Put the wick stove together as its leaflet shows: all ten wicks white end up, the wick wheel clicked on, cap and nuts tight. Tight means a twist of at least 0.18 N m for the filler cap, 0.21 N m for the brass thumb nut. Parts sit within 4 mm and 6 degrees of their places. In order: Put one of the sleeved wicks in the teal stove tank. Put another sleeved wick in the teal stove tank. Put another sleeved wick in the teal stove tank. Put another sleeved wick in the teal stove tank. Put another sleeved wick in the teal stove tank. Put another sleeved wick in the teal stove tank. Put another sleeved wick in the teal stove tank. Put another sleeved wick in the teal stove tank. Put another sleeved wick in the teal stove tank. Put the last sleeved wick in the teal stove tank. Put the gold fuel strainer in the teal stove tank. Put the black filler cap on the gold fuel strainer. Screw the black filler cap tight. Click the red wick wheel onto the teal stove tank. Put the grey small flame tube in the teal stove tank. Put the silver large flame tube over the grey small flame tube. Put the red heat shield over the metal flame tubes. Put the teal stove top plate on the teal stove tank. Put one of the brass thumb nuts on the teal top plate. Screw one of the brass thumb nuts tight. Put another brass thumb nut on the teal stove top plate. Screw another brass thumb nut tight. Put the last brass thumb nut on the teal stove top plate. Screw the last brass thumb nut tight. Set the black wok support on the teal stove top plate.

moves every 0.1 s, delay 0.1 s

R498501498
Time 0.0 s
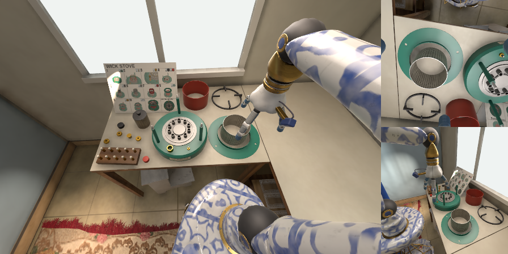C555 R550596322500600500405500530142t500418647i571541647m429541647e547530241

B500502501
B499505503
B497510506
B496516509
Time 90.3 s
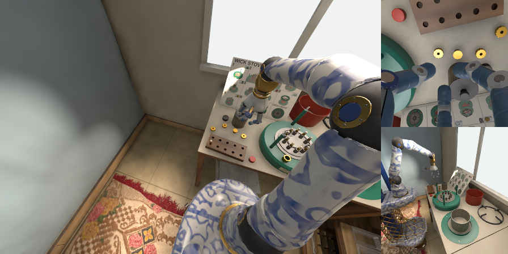C554 R558628353501600500461500592025t500479646i518510647m482510647e558535280

R440518489
R448530491
R458540494
R471544497
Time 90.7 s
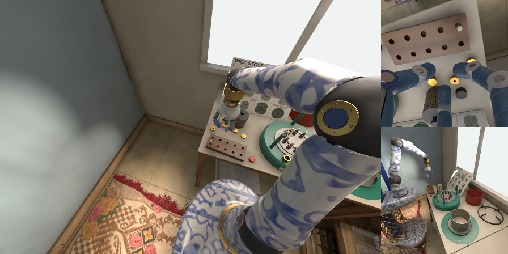C554 R534638347501600500460500592025t500479646i518510647m482510647e553536285

R483542498
R492537499
R497531500e502505508
R499522502
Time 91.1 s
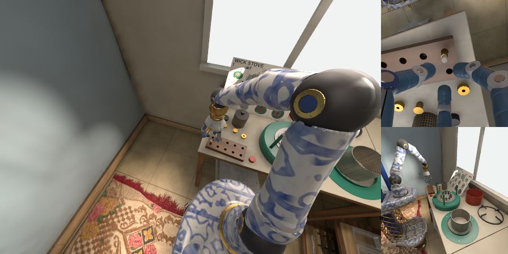C554 R527656346500600500460501592025t500479646i518510647m482510647e553541294

R500514502
R500508501
hold
hold
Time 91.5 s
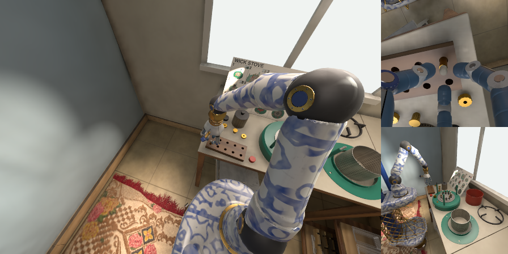C554 R527660346500600500460500592025t500479646i518510647m482510647e554543297

hold
R500508501t500505500i496498500m504498500
R501515501
R501516501i496498500m505497500
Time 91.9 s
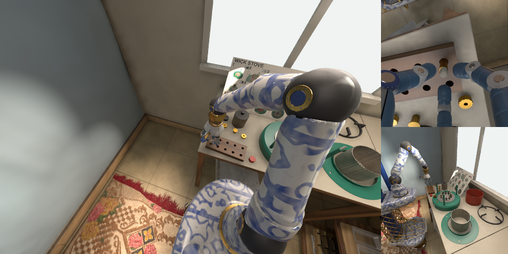C554 R527662346500600500460500592022t500481646i517510647m483510647e554543297

R500513501t500505500i495497500m505497500
R499508501t500504500m505497500
Rt500504500i496497500m505497500
R500501502500500499500t500505500i495497500m505497500
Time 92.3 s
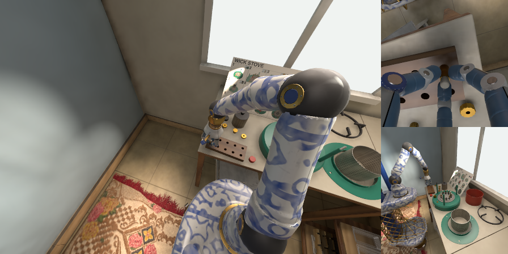C554 R527667345500600500460500592011t500487646i512507647m489507647e554545300

R500500502t500501499i497499498m503498498
R500494501t500505497i492496495m508496495
R500486501t500509494i487493491m513493491
R501475501t500511494i486492491m514492491
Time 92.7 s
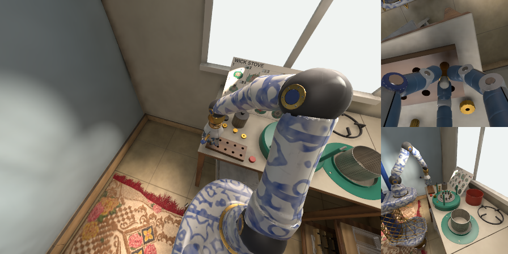C554 R527664345501600500460500592008t500488646i510506646m490506647e553544299

R503466502500501500500t500510495i487493492
R508459503500503500500
R515454504499505500500
R525456505499505500500m512492492
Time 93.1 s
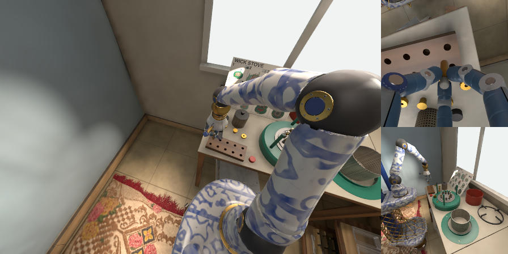C554 R531644346501600501464500593006t500488646i510506646m491505646e553537286

R534462506499505500500
R542470507499505500500
R548477508499505500500
R551484509499505500500
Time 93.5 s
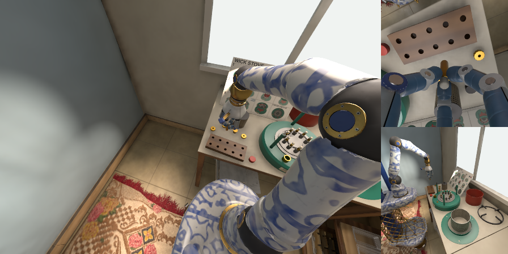C554 R549629349500600500471500596006t500488646i510506646m491505646e556534278

R553489509499505500500
R554492508500505499500
R553493505500505499500
R553493502500505499500
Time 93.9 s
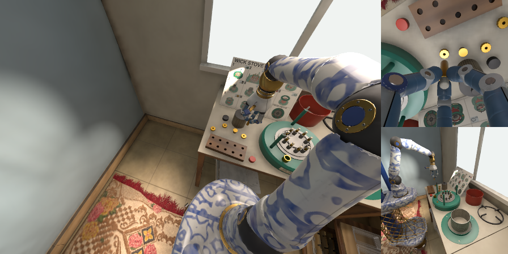C554 R570625352500600500477500597006t500488646i510506646m491505646e560535279

R554492500500505499500
R553492496500505500500
R553493494500505500500i488492493
R552493491500505499500
